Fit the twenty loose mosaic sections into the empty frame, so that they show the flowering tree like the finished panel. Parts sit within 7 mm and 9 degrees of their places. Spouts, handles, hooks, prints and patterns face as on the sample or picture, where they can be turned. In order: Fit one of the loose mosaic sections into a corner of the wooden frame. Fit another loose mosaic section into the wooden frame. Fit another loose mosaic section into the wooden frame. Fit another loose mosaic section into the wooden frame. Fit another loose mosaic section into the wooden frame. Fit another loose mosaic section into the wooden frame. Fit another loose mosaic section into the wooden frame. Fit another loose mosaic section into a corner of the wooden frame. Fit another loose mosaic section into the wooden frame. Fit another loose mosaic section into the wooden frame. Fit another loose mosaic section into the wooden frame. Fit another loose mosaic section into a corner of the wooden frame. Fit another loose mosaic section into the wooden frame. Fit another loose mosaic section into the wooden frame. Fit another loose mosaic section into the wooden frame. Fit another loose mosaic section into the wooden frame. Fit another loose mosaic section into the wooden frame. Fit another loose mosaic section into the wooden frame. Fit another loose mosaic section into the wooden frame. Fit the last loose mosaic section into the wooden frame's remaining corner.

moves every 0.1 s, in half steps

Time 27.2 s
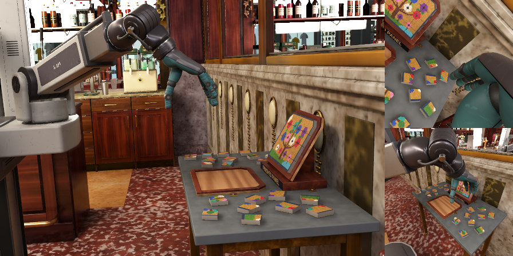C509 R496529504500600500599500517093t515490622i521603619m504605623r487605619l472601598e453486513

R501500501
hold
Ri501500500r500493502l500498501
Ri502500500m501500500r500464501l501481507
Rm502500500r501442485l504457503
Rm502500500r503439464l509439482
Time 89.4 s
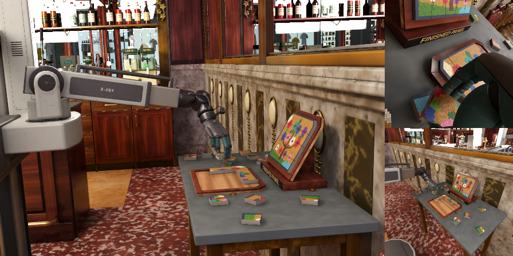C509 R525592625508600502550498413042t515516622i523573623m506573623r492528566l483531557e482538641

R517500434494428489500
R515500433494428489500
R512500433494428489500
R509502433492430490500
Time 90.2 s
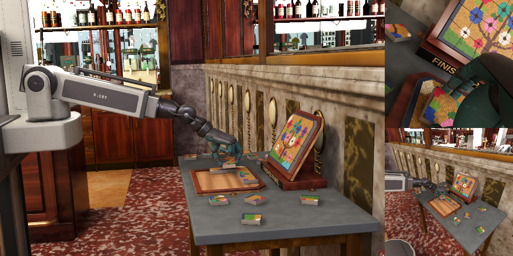C509 R528593599517598504598483495042t515516622i523573623m506573623r492528565l483531557e468542599

R499502453492454490500
R498500466494466495500
R500500482497480497500
R501500493
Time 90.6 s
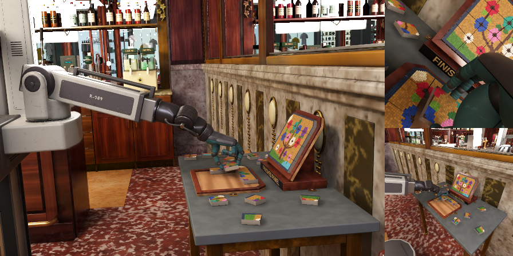C509 R528593592520598505596479516042t515516622i523573623m506573623r492528565l483531557e468544587

hold
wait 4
R501500501
hold
hold
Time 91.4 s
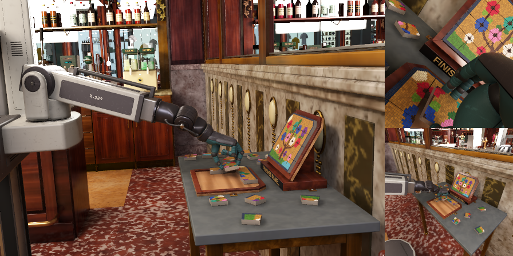C509 R528593593520598505596479516042t515516622i523573623m506573623r492528565l483531557e468544586

R499512499
R500522497501500499500
R501522499
R503514500
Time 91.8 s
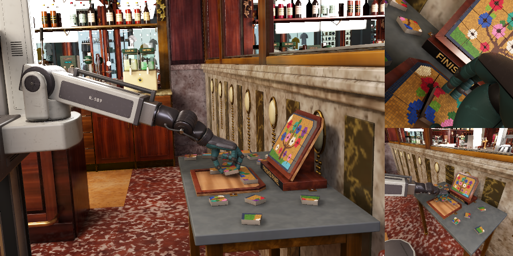C509 R528597592521598505596478516042t515516622i523573623m506573623r492528565l483531557e468547586

R504508504
R505504507
hold
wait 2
R503502500t500510499i500495500m500495499
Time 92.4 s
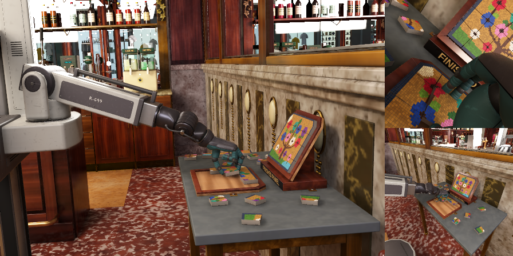C509 R528598593521598505596478516042t515516622i523573623m506573623r492528565l483531557e468548587

R503502500501500501500t499500500i499500500m500501500r500500501
Rt500499500i500501500r500501500
Rr500500499
Rt500499500i500501500m500501500r500500499
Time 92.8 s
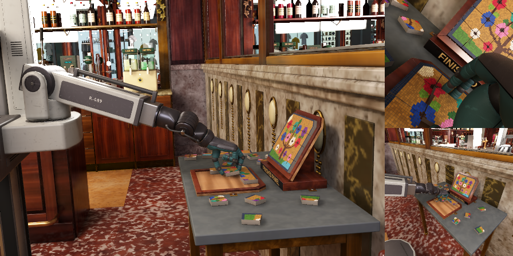C509 R528598593520598506596479516045t515515622i523575623m506575623r492529566l483531557e469548587

R501498499t500499500i500501500
R501482501t500495500i500505500m500505500r500500501
R503464508499496501500t500492500i500509500m500510500r500500503l499501504
R505456537494480503500t500492500i500511500m500511500r499502506l499500506
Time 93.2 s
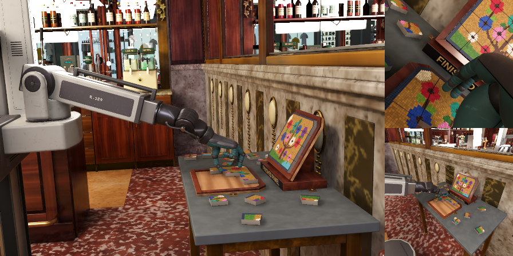C509 R528594594520598505596479517055t515510622i523580623m507580623r492528566l483531558e469545587

R508460569492462503500t500496500r499502506l499500510
R512474597489446503500t500501500r499501505l500500506
R513490614487436505500t500502500r500501503
R512498621489432506500r500501503l500501502
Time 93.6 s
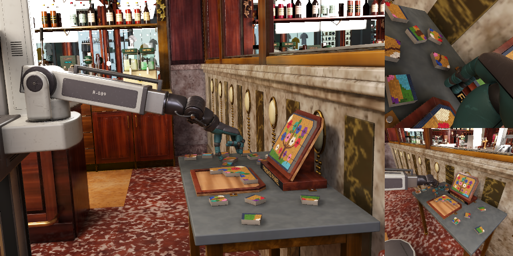C509 R530588613515599503584485552065t515507622i523588623m507587623r491530574l482531565e477538596

R513500623490432508500m500501500r500501503l500501502
R513500623492432509500l500501502
R513502623492430509500r500500502l500500504
R513500623495430509500
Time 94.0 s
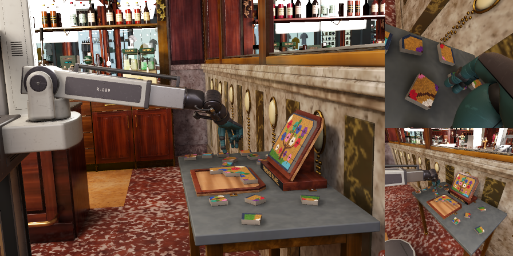C509 R532589639508600501549495587065t515507622i523588623m507588623r491531577l482532568e493536611

R513500623495432509500r500500501l500500502
R513500611498438509500l500501501
R510500596499446507500
R508500572500460506500
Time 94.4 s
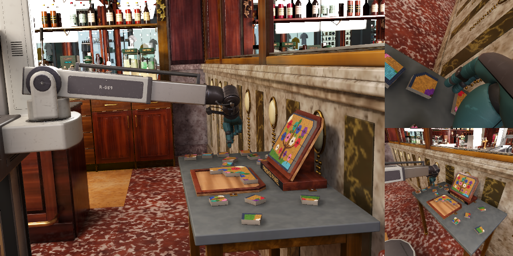C509 R534588662502600500506500600065t515507622i523588623m507588623r491531578l481532570e510535630

R505502551500472506500
R504502525500486503500
R502500507
hold
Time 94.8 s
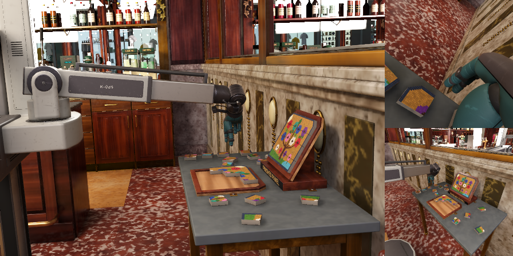C509 R534589669500600499493501600065t515507622i523588623m507588623r491531578l481533570e516535637

R501500499501500501500
R501500499
hold
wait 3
R500500497
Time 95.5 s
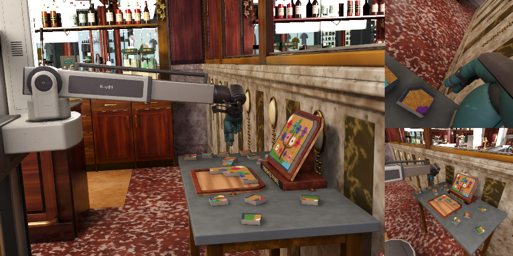C509 R534588669500600500493500600065t515507622i523588623m507588623r491531578l481533570e516535637

hold
hold
hold
R486516509500498500500t500504500m500497500
R473534518t500505500i500498500m500495500
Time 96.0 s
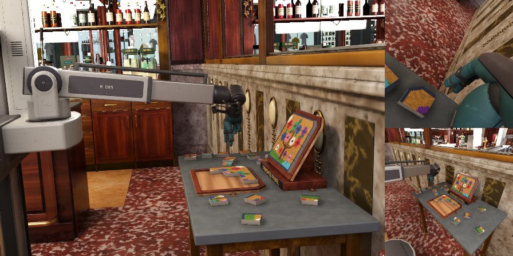C509 R534589669500600500493500600065t515508622i523588623m507588623r491531578l481533570e515537637

R473548518500498500500
R481552512500498500500t500503500i500497500m500495500
R492540506i500496500m500495500
R499524501m500494500
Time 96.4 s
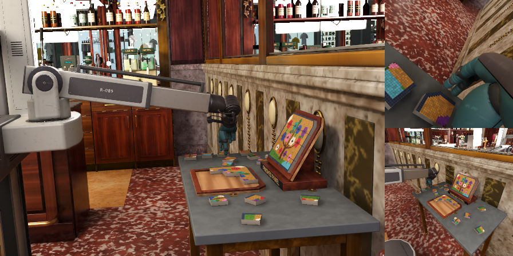C509 R529599673500600500492500600056t515512622i523585623m507582623r491531578l481533570e511545640

R500510500t500502500i500497500m500494500
Rt500502500i500497500m500494500
Rt500503500i500497500m500494500
Rt500503500i500497500m500494500
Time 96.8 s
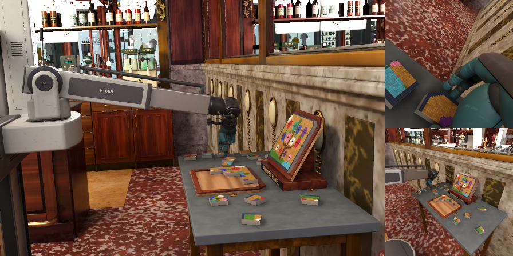C509 R529601673500600500492500600047t515515622i523580623m507574623r491531578l481533570e511546640

Rt500503500i500497500m500494500
Rt500499500i500497500m500499500
Ri500496500
Ri500495500m500500499
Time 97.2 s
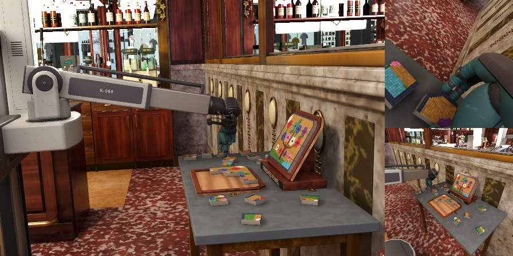C509 R529601673500600500492500600045t515515622i523577623m507572624r491531578l481533570e511546640

Ri500494500
Ri500494500
Ri500493500
Rt500503500i500498500m500499500
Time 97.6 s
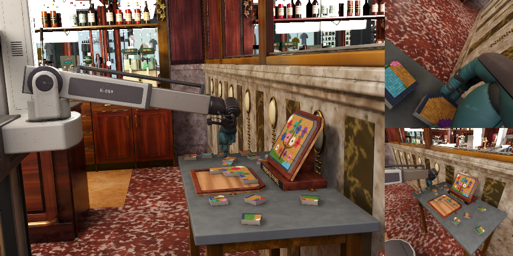C509 R529601673500600500492500600042t515514622i523571623m507571623r491531578l481533570e511546640

Rt500511498i500496499m500496499r500500498l501499499
Rt501519496i499493498m499493498r500499496l501499496
Rt502521495i499490498m499491497l502499496
Rr500499496l502500496
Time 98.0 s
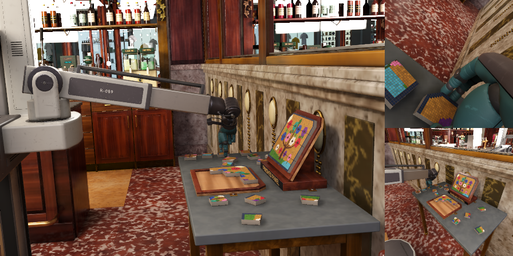C509 R529601673500600500492500600039t515517622i524571623m506570623r492531575l482532567e511546640

Ri499488498m500490497r500499496l502500496
R501496499r500499496l501499496
R501480496r500499496l501499496
R501464490500506500500t502520496r500499496l500499496
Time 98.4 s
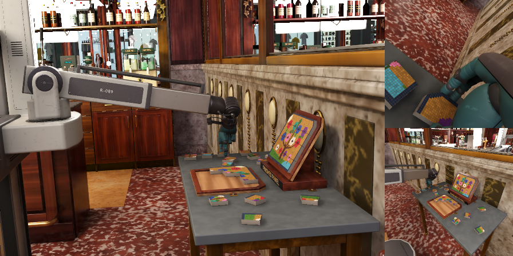C509 R529599673500600500492500600038t515517622i524570623m506570623r492529571l483531562e511545640

R504460466503524500500
R507466439503544500500r500499496l500500497
R507478420504560501500r500499496
R510490412503568503500
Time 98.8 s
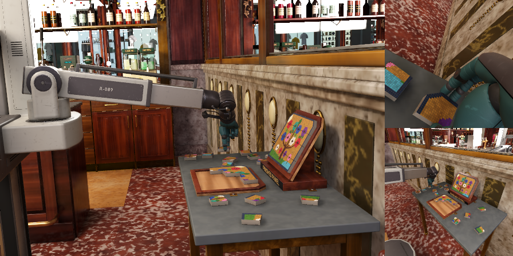C509 R530592662500600502521498598038t515517622i524570623m506570623r492528567l483530558e504539629

R510498409503570503500r500500497l501501499
R509500406503570503500
R509500406503570503500
R511500407501570501500r500501498
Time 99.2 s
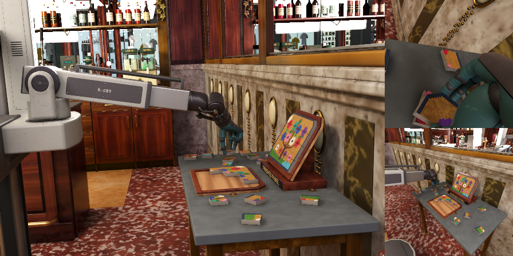C509 R532592642499600505567497575038t515517622i524570623m506570623r492528565l484531556e492539615

R510502409500570503500
R508502408502570504500
R509500406502570504500
R511500407502570507500
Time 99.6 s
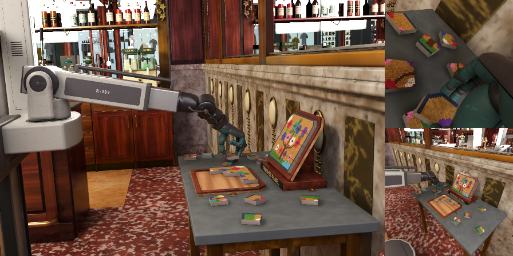C509 R534592623499600508595498532038t515517622i524570623m506570623r492529565l484531556e484538606

R510502409502570507500
R510502409500570506500
R511500407499570507500
R512500409500570508500
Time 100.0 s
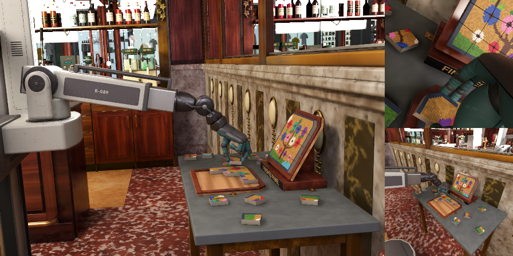C509 R535592603499599511598503481038t515517622i524570623m506570623r492529565l484531556e484537601

R511502407500570508500
R511502407500570508500
R512500409502570510500
R511500407501570511500
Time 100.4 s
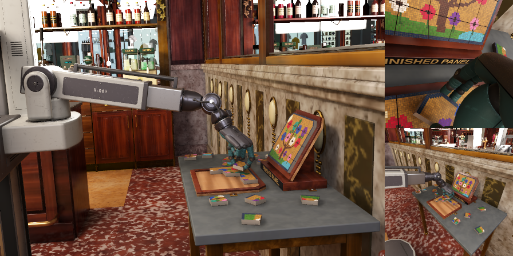C509 R537592586499599513580509440038t515517622i524570623m506570623r492529565l484531556e490536594

R511504407501570511500
R512506409501568511500
R510506417501562511500
R509506427501554511500
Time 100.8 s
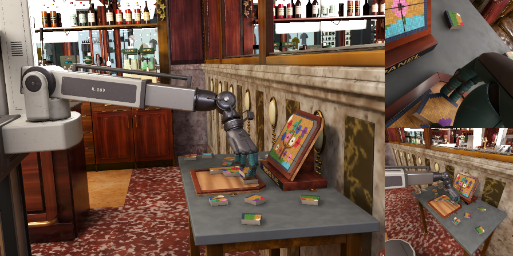C509 R539593565499599516535516408038t515517622i524570623m506570623r492529565l484531556e502536585

R507504444500542508500
R505502462499530507500
R503500481
R503500494499504501500t503520496r500500498
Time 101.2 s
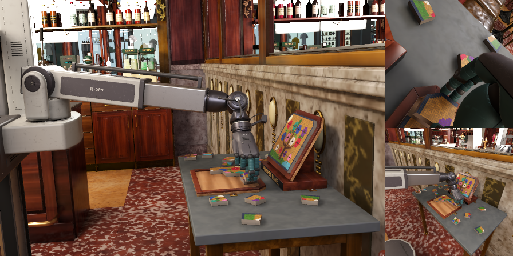C509 R540593557499599517512517402038t515517622i524570623m506570623r492529565l484531556e510536580

hold
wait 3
R501500501
hold
hold
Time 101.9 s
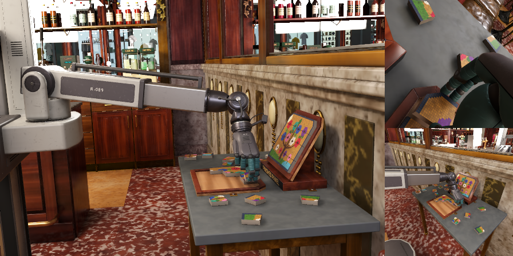C509 R540593557498599517512517402038t516516622i524570623m506570623r492529564l484531556e510536580

hold
R499504499501498499500
R496508499500498497500
R496510499500498497500
R499512499
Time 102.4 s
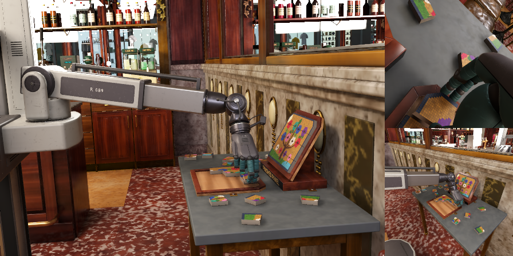C509 R540595556500599517514517402038t516516622i524570623m506570623r492529564l484531556e508538580

R501514499
R503514500
R506508500
hold
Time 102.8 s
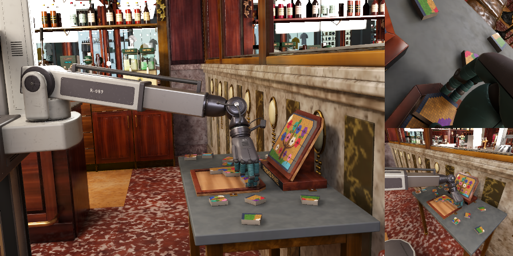C509 R540598556500599517514517402038t516516622i524570623m506570622r492529564l484531556e509540579

R503500500
hold
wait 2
R503500500t500510498i499494499m500496499r500500499
Rt501500500i501500500m500499500r500499500l501500500
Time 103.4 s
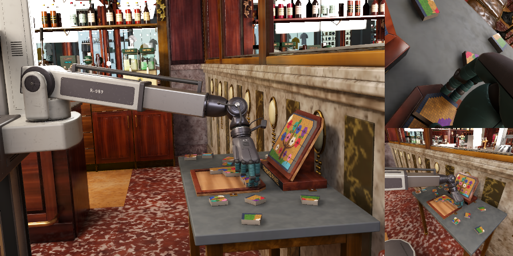C509 R541598556500599517514517402039t516516622i524571623m506570623r493529564l484531556e509540579

Rt500499500i500501500m500501500r499500500l500500499
Ri500501500r500500499l499500500
Rt499500500i500501500m500501500l500500501
R501498499t500499500i500501500m500502500l500500501
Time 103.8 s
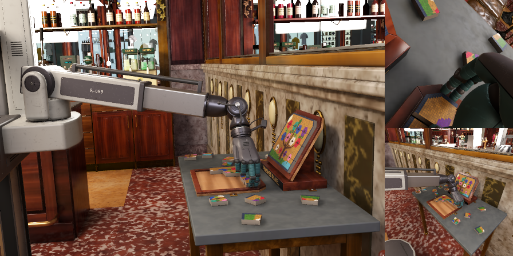C509 R541598556500599517514517402043t516514622i524572623m506571623r492529564l483531556e509540579

R501484499t500495500i500505500m500506500r500500501l501500501
R497468497t500493500i500511500m500512500r500500503l500500502
R477460484497498500500t499492500i500513500m500513500r499502509l499500507
R454462467494494500500t499492500i500512500m500513500l499500510
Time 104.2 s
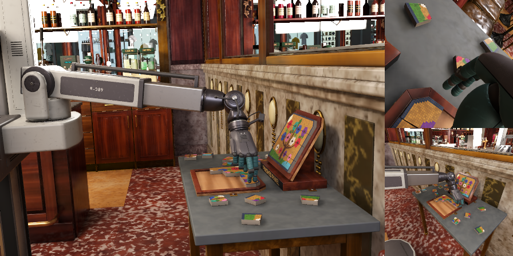C509 R537591554500599515515515402062t516506622i524584623m507584623r492529570l483531560e507535578

R435474452490492499500t499496500r499502509l500500510
R422488443487490499500t500499500m500504500l500501508
R416498440487490499500t500502500l500500504
R416500440487490499500r500501501l500501502
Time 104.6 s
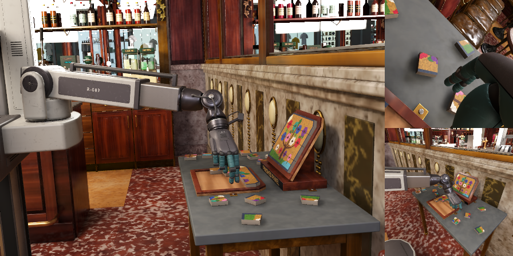C509 R521589541500600507522507403070t515504622i524589623m507589623r491531577l482531569e490533572

R425500446490492499500l500501502
R435500452492492500500
R451502464492494500500
R468502476
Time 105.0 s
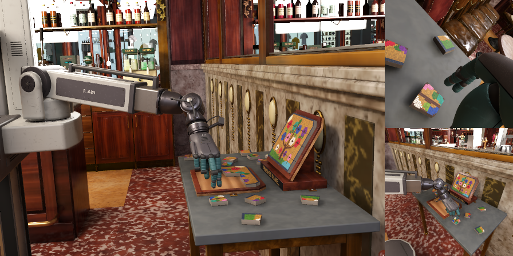C509 R508589532500600501527501404069t515505622i524589623m507589623r492532578l482532570e475534566

R484500488496500502500
hold
hold
R503500500500500500500
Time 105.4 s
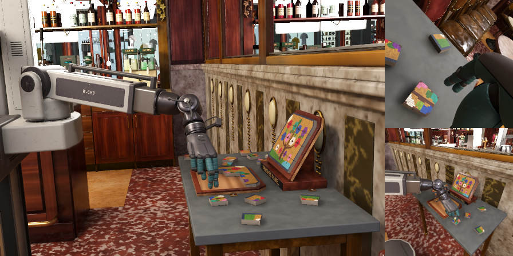C509 R506588531500600500527500404069t515505622i524589623m507589623r492532578l482532570e473534566

R504504498t500502500m500498500
R519518491500504500500t500505500i500497500m500495500
R533534484500508500500
R533546484500508500500t500504500i500496500m500495500
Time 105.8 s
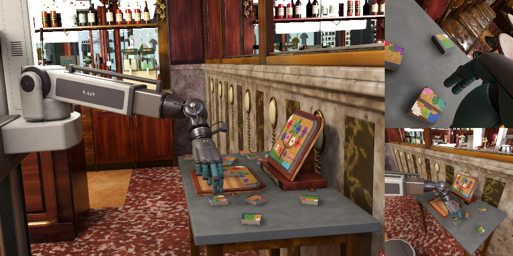C509 R511593529500600500524500403061t515509622i524586623m507585623r492532578l482532570e477538564

R522552490500506500500i500495500m500495500
R513540495t500502500i500495500m500495500
R504524498t500502500i500495500m500495500
R501510501t500503500i500495500m500495500
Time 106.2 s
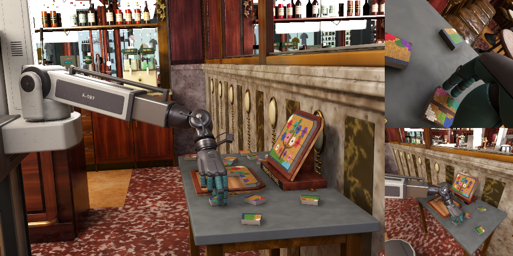C509 R513601528500600500522500402053t515512622i524581623m507579623r492532578l482532570e481545563

Rt500503500i500495500m500495500
Rt500504500i500495500m500495500
Rt500504500i500495500m500495500
Rt500504500i500495500m500495500
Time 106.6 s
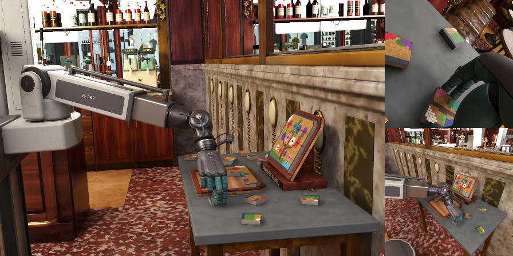C509 R513601528500600500522500402044t515515623i524575623m507574623r492532578l482532570e481545563

Rt500499500i500499500m500499500
Rt500507499i499497500m500497499r500499499l500500499
Rt501515497i499494499m500494498r500499496l501499497
Rt501520495i499491498m499492497l501499496
Rt501518496i499491499r500499496l502499496
Rt501519495i499489498m499489497r500499496l502500496
Rt501519496i499488499r500499496l502500496
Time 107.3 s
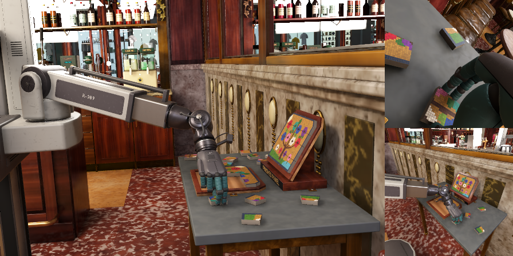C509 R513601528500600500522500402041t515517622i524574623m506573623r492530574l483531565e481545563

R500496500r500499496l501499496
R501480501500498500500i499489499r500499496l500499496
R503464506500492500500
R506462517503474500500r500499496l500500498
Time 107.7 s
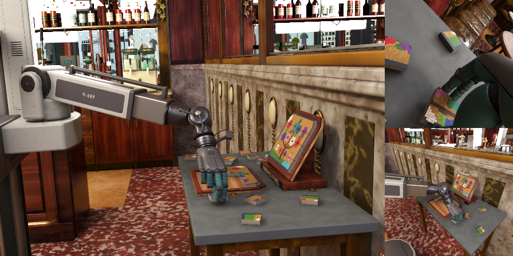C509 R513597528500600500525500403041t515517622i524573623m506572623r492529570l483530560e480542563

R510470528504454501500r500499496l500501498
R512480538506438500500
R513488542504430498500r500500496l500501498
R513494542506428497500
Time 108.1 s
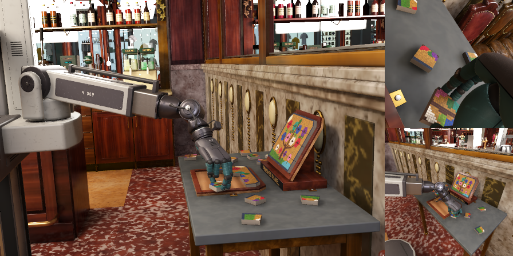C509 R515592536499600503562503422041t515517622i524573623m506572623r492528566l483531557e473537563

R513496542506428497500
R515498543507428495500
R515500543507428495500
R515500543508428497500
